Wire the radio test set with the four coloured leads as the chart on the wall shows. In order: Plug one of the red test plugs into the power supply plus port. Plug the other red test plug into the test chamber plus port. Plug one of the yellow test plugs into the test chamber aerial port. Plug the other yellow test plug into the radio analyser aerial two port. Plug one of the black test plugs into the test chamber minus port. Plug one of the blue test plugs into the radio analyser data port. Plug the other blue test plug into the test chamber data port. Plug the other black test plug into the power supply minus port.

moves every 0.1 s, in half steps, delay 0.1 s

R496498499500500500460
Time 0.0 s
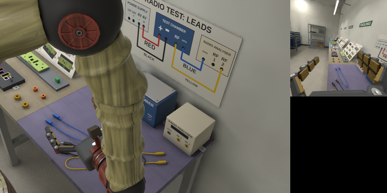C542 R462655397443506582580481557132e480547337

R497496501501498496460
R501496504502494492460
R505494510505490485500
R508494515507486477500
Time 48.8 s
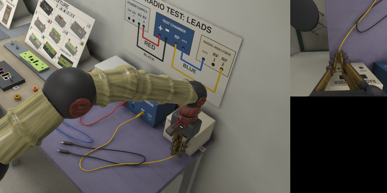C542 R550720423500600500428500570010e468611369

R510496509
R506496506
R508496509
R511496512
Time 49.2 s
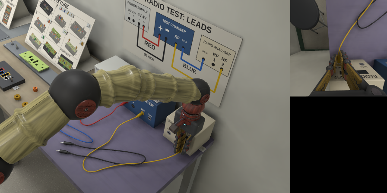C542 R553720425500600500428500570010e470613371

R511496512
R511496512
hold
hold
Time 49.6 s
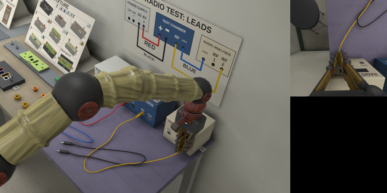C542 R554720426499600499428500570010e472615372

R500496500
R495496496
hold
R495496496
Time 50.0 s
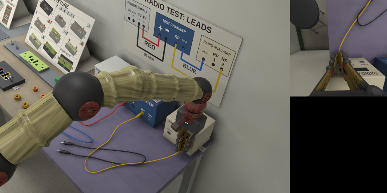C542 R554720427500600500428500570010e471615372

hold
hold
R497496497500500500510
R498496499500500500509
hold
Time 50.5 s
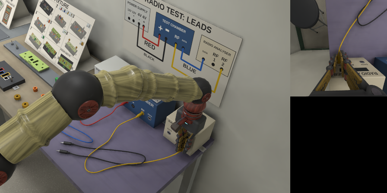C542 R554720427500600500428500570010e471614372

hold
hold
hold
hold
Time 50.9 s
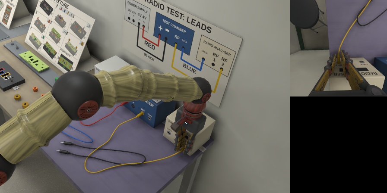C542 R554720427500600500428500570019e471614372

hold
R497486497
R493476496503498499500
R487466494504494495500
R479466493505490491500
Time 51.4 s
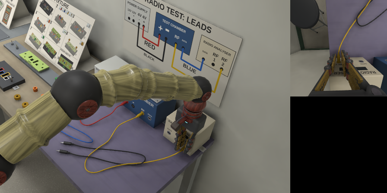C542 R554718427500600501428500569019e470613371

R469472498509484486500
R460482502511478480500
R453490504512474476500
R451490503510472476500
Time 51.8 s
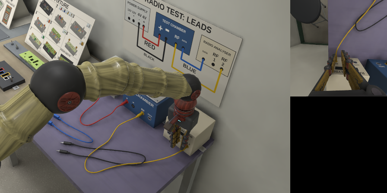C542 R548713426510599507421503561019e460604367

R449492503509470478500
R446492504507470479510
R444494503507470479500
R444494503504468480500
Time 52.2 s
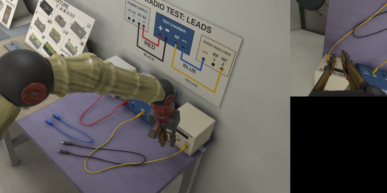C542 R536712427525595518410516542019e444593359

R441494502502466482500
R440494504502466482500
R438494503500466481500
R434496504497466482500
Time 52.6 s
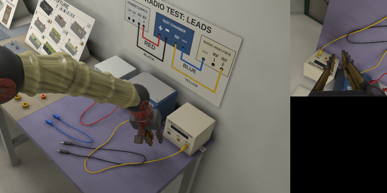C542 R526712428532591526406527522025e436590355

R434496504496464486500
R434496504494464487500
R434496504494464487500
R430498503491462489500
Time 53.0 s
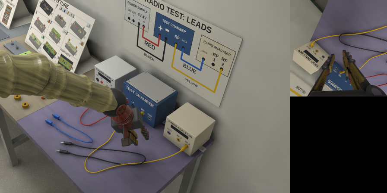C542 R512711430535588532408538498029e426587350

R430500503490462493500
R432500503487464494500
R434502504487464494500
R432502503487464496500
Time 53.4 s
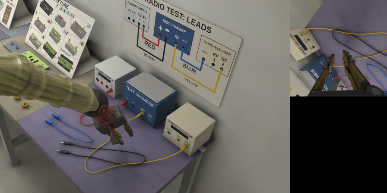C542 R498712431533588535415543471029e420585347

R434502504486464498500
R436502503484464499500
R436504503483464501500
R436504503482466503500
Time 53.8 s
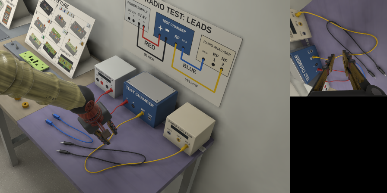C542 R484713432527591533427541446029e415584345

R439504501482468503500
R442506503484468505500
R443506501483466507500
R443506501481466507500
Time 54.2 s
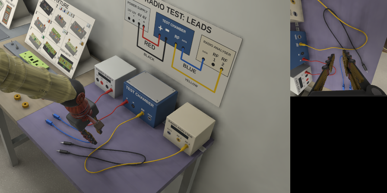C542 R471714432518595526442532425029e413583346

R442504503481468507500
R442506503479468508500
R445506501478468510500
R448508500478470510500
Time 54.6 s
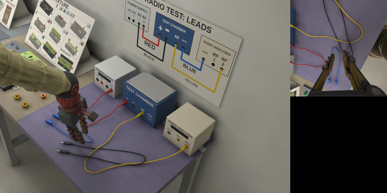C542 R459716433509598516461518410029e413583350

R454508498480474508500
R463510499484478510500
R477512499489486507500
R488512498494494504500
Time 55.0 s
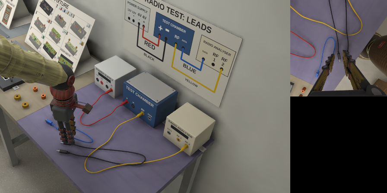C542 R450718434502600502479503402029e414585356

hold
R499500497
hold
hold
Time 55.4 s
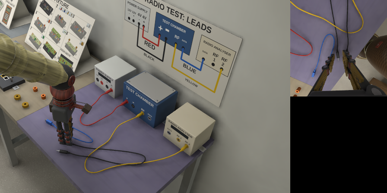C542 R448720434500600500481500402029e415585359

hold
R503504499500496500492
R504512501500494500500
R504522501500492500500
R504526501500492500500
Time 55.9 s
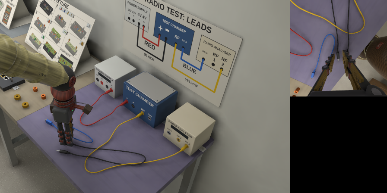C542 R449722434500600500483500401029e416586360

R502526501
R500520500
R499512497
R499506496
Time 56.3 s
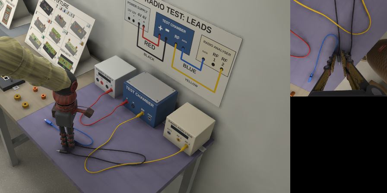C542 R449728435499600499487499401021e417588364

hold
R499506496500500500479
hold
R499504496
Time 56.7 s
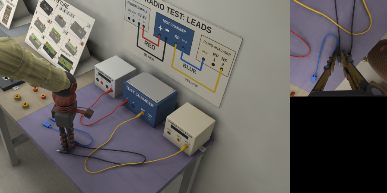C542 R449728435500600501487501401021e417588363

hold
hold
hold
hold
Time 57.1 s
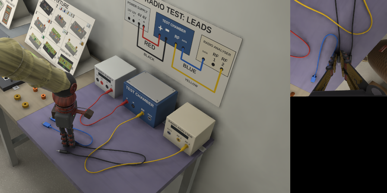C542 R449728435500600501487500401011e417588364

hold
hold
hold
hold
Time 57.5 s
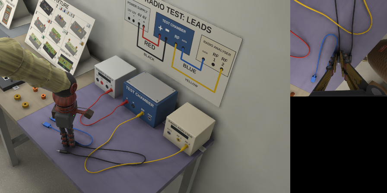C542 R449728435500600500487500401010e417588364

hold
R499490496
R499480496
R503466499503504499500
R504460501507508498500
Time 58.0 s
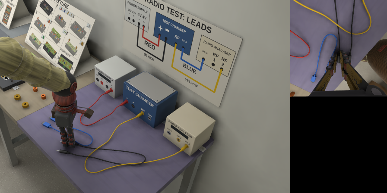C542 R449727435500600500487500401010e417588363

R509462505512514495500
R516470509516520495500
R520478515521526494500
R520482515521528492500
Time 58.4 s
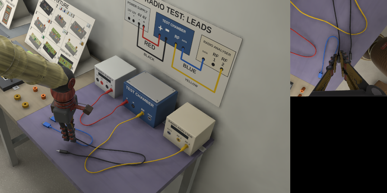C542 R451720436503600507478508403010e415585357

R520484515521530494500
R520484515520530496500
R522484516521532498500
R522484516521532498500
